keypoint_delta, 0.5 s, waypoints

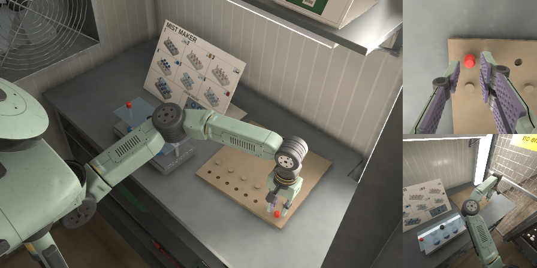R 232 1016 692, 0 100 0, -79 0 62, 28. Camera 1074, 0 71 70, 100 0 0

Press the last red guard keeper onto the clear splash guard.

R500514501
